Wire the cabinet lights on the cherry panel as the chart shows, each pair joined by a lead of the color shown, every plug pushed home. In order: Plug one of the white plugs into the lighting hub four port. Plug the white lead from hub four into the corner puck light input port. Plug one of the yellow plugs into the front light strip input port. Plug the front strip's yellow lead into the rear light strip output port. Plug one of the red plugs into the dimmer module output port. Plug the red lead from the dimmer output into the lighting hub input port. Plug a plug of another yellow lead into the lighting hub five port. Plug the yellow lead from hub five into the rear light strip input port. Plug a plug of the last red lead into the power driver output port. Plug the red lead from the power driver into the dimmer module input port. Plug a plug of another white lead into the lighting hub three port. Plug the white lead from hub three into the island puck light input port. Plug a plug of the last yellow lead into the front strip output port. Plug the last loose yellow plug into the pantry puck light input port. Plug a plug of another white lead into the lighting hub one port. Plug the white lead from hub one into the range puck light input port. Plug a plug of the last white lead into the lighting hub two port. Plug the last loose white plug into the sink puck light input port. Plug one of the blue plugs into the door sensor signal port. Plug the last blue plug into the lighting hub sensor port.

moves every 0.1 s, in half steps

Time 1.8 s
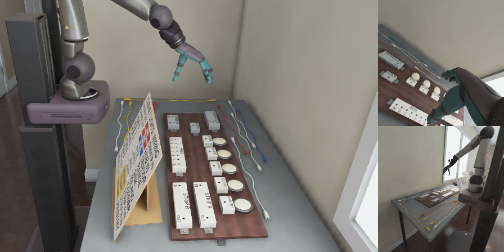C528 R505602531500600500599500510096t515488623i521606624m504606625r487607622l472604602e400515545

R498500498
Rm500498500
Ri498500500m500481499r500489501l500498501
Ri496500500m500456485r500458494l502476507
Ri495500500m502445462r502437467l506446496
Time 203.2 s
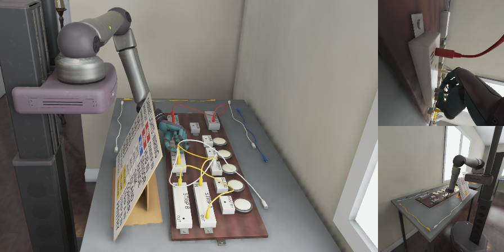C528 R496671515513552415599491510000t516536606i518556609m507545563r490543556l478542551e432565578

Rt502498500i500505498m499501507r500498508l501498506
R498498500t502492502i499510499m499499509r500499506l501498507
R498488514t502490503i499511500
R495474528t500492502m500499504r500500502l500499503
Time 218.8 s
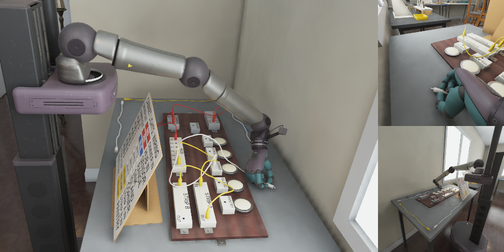C528 R578684486545584470434509426000t518534606i519556608m507543572r490540564l479539557e505587502

R496490496500498504500t500507497i501493496m500500497r500500497l501501497
R492472488498492512500m500500497r500500497
R487446472496484520500i501494497m500500497r500500497l500500498
R477424451493476530500t501504498i501496498m500500497r500500497l500500498
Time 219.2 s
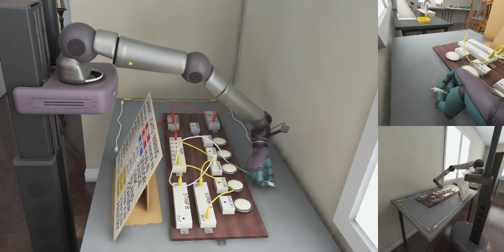C528 R577679484540587471437503422000t517534606i519556608m507543568r490540560l479540554e506583500

R466412429491470538500m500500497l500500498
R454410413491464544500m500500497r500501498l500501498
R446412403493462550500t500505498i501494497m500501498
R439416398495464554500t500506498m500501498l500501499
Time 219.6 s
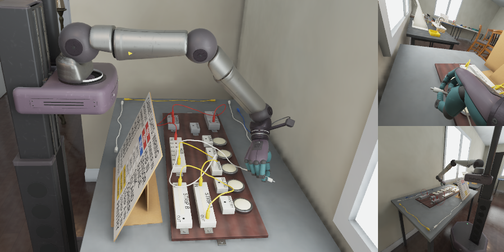C528 R569666471524594474456486411001t518534606i519556608m507544564r490541558l479541552e508563490

R433420398497468558500t500507497i501493496r499501499l500501499
R429424398499472560500m500501499
R424426402500478562500r500501499l500501499
R418428406500482564500r500501499
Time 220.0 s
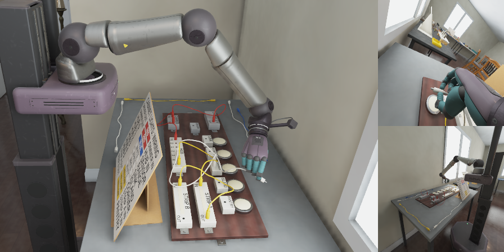C528 R557654454496597475477474406001t518534606i519556608m507545563r490541557l478542551e505548478

R410432418502486564500m500500499e475442455
R400436433504488564500
R397450469506488564500
R399470519508488564500
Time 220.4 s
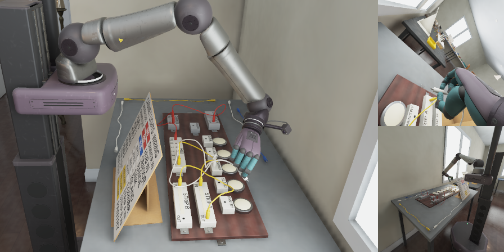C528 R540644445464590475494472404001t518534606i519556608m507545562r490542556l478542551e501539471

R418498566508486562500
R443526603508484560500
R469552619511480558500
R489570624511474558500
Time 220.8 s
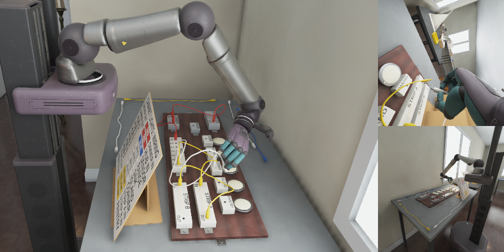C528 R531648461438575475512478403001t518534606i519556608m507545562r490542556l478542551e503543477

R499584610511472554500t500505497i501495497r500501499
R504590590509472550500t501503498i501496498m500500501r500501500
R502584562507476542500m500500502r500500501l501499501
R501574538505482532500t501504498
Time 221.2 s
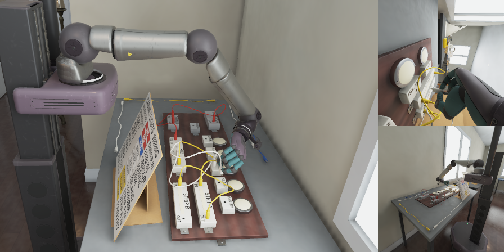C528 R531661475424557468531488406001t518534606i519556608m507545564r490542557l479541551e508563489

R500554520505490522500t500505498i501495497
Rt500503499i501496498
R500512502502498506500m500499501r500500501l500500501
Ri500496498
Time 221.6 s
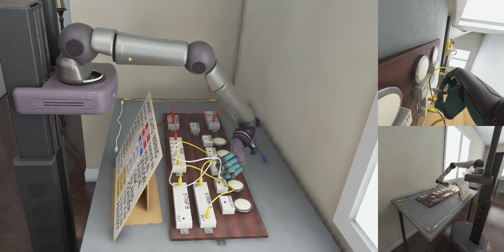C528 R531666477421551466535493407001t518534606i519556608m507544565r490542558l479541552e508573493

Rt500504498
hold
hold
hold
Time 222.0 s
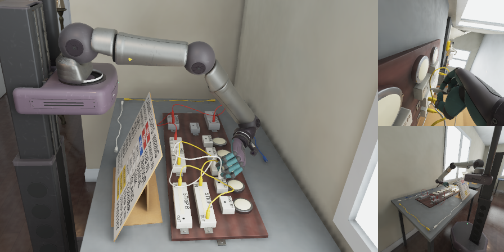C528 R531666477421551466535493407001t518534606i519556608m507544565r490542558l478541553e508573493

hold
R502500506504500502500
R506502512508500506500
R504508512508500506500
R502512504506500504500
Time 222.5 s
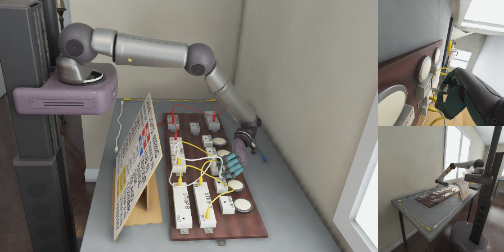C528 R532667478420550468535497406001t518534606i519556608m507544565r490542558l478541553e507574494

R498510482
R497506462
R493502446
R494500440
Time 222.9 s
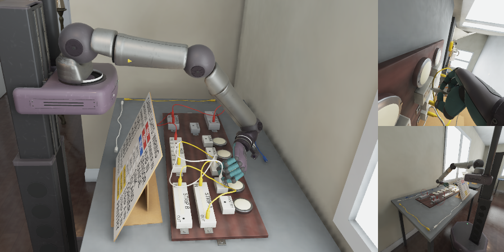C528 R531668473419550468535498406001t518534606i519556608m507544565r490542558l478541553e507575491

R493500444
R495504450
R497510468
R496512484
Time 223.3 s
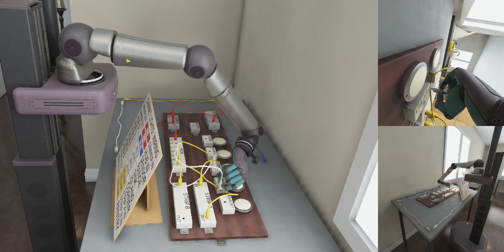C528 R531669465419550469535498406001t518534606i519556608m507544565r490542558l478541553e507574486

R498508498
R498500506
R500486510
R498476512
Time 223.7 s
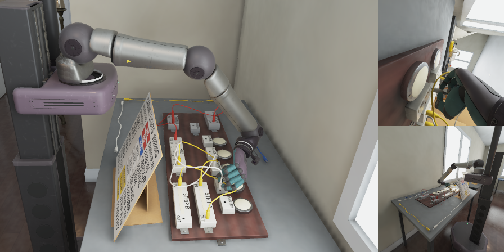C528 R531669466419550468535498406001t518534606i519556608m507544565r490542558l478541553e507574486

R497474524
R495478538
R497488550
R499496554
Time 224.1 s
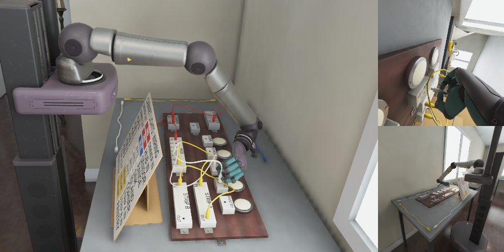C528 R531666472420550468535497406001t518534606i519556608m507544565r490542558l478541553e508572488

R499500540
hold
hold
R498500502
hold
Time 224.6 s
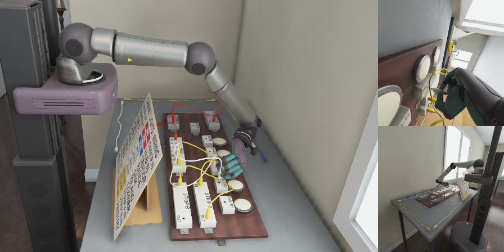C528 R531666476419550468535497406001t518534606i519556608m507544565r490542558l478541553e508573491

hold
hold
R494498490502500498500
R488498482504500496500
R478502481
